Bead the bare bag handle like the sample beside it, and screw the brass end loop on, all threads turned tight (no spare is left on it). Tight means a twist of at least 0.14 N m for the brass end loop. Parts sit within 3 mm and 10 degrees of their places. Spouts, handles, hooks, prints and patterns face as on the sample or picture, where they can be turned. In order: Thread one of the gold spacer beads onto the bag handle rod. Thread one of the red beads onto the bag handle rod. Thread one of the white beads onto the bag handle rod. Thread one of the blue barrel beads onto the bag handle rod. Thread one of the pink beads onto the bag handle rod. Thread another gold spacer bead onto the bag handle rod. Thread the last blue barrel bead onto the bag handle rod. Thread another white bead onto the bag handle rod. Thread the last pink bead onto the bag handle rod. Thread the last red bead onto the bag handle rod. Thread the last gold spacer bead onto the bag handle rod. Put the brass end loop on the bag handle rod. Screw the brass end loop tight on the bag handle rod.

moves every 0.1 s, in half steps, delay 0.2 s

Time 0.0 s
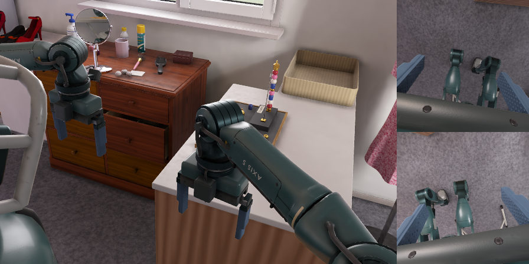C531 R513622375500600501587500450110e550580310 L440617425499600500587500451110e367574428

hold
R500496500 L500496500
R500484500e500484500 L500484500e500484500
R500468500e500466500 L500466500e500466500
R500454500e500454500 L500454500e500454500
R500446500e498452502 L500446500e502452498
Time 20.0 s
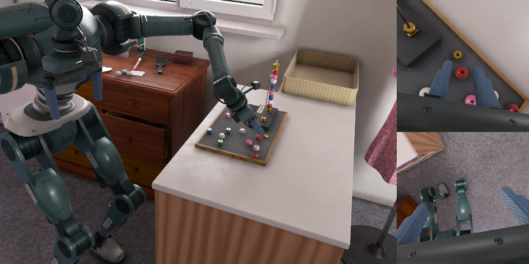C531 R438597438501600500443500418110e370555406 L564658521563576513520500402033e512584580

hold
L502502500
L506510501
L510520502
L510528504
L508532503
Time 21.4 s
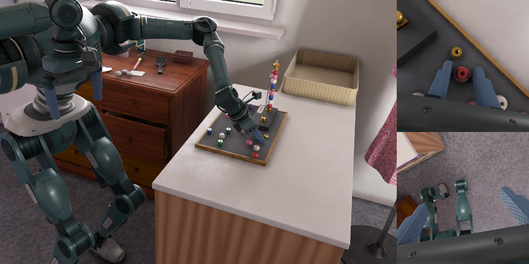C531 R438597438501600500443500418110e370555406 L566667521563576513519500402031e512589578

hold
hold
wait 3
L500484500
L500466502
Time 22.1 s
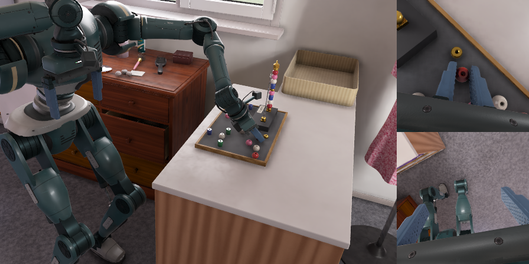C531 R438597438501600500443500418110e370555406 L566667521563576513519500402020e512589578

L500442502
L501424504
L504410515
L508408528e490456537
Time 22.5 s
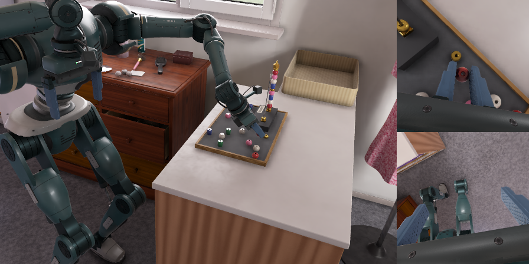C531 R438597438501600500443500418110e370555406 L566660521563576513519500402020e512586580

L510408536
L512410540
L511410542
L511410542
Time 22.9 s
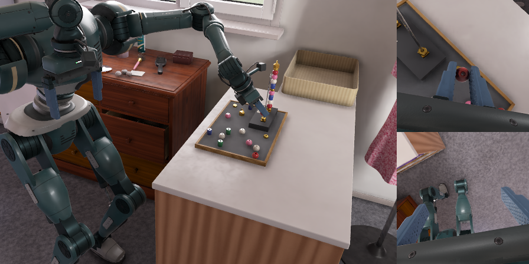C531 R438597438501600500443500418110e370555406 L568639527563576512519500402020e509576590

L511412544
L513418547
L516436551
L516456551
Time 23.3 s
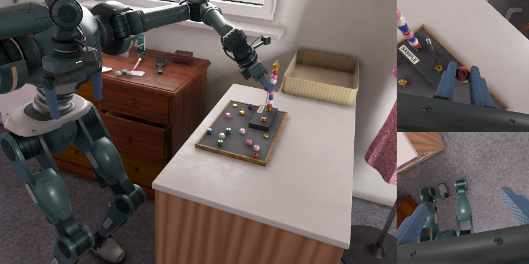C531 R438597438501600500443500418110e370555406 L570620536563577512519500402020e505571599

L513478545
L511492534
L505500517
hold
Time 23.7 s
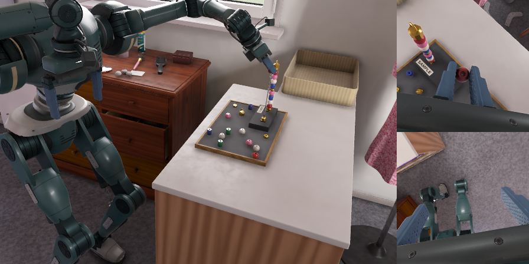C531 R438597438501600500443500418110e370555406 L573612545563577513520500402020e503571604

L500500500
hold
L500502500
L502508498
L504514499
